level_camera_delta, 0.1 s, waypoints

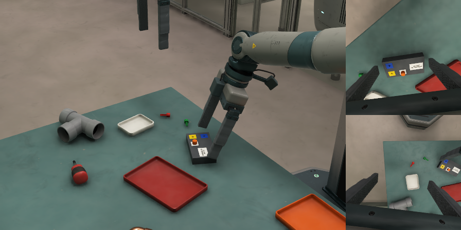R -53 532 1284, 0 100 0, 41 0 -91, 128. L 88 728 1086, -34 94 -4, 12 0 -99, 128. Camera 767, 0 52 85, 100 0 0

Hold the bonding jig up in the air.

R500500500 L497521499499500499500
